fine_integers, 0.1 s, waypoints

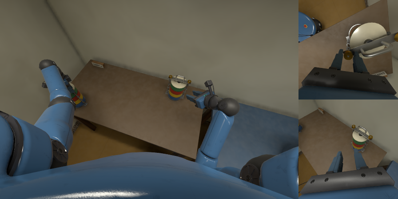R 481 -208 1108, 64 39 -66, 59 -81 9, 36. L 548 597 982, 0 0 -100, 76 65 0, 33. Base. Camera 97 5 1697, 50 4 -87, 7 -100 0
48120,-20837,110818,-25624,-8908,-11939,3631,54809,59690,98199,13100,28526,10,3332,0,0,0

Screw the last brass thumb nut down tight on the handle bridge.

48061,-20799,110804,-25623,-8909,-11941,3631,54790,59748,98184,6482,30717,16,3332,10,62,3
